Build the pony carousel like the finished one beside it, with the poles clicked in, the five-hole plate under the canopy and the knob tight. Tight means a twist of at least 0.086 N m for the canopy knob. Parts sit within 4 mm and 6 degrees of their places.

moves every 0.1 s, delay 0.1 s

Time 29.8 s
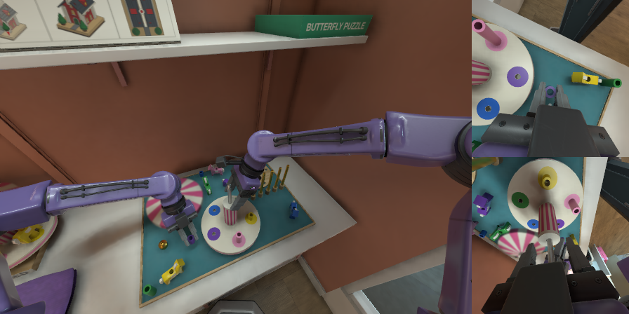C542 R496614322461591488531500405062e581532286 L465643302529589464424499435021e381567278

R543501516504488489500e508499496 L544499519500473498500
R544501522506486487500e504500498 L528501512500482498500
R538501529506486486500e496501503 L513505506501491499500
R531501535507486486500e489503507 L504507503
R522502542508486486500e480505512 L500507501
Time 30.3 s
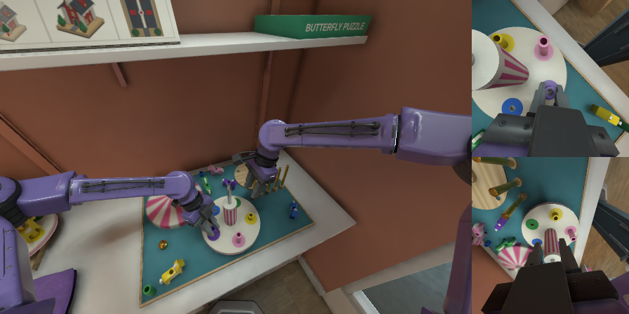C542 R514614332480597490549501413036e584532284 L480643309541588476449500414021e388565285

R515503546508486487500e475508515
R506503545508488489500e473511516 L500502500
R501503539507490492500
R498503526505493495500
R498502514
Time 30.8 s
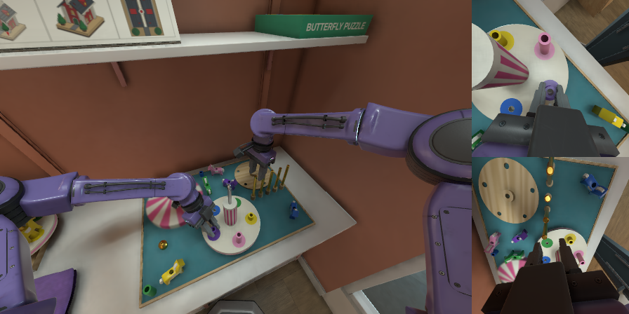C542 R519615351498600499565500424036e574535290 L480645309541588477450500414021e388566286

hold
hold
R500500500
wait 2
R501507500500500499500 L500503499
R502514500 L499506498499500500500
